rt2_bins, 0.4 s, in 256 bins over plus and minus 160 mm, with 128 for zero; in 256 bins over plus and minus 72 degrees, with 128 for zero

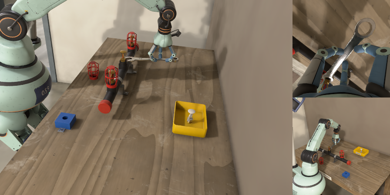R 556 249 925, -5 20 -98, 21 -96 -21, 37, tips 0 0 138, 29 27 134, -27 29 133. Base. Camera 639 -943 1471, -10 83 -55, 99 16 7

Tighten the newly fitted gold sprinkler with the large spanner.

0 123 125 128 129 129 127 185 128 128 128 128 128 128 128 128 128 128 128 128
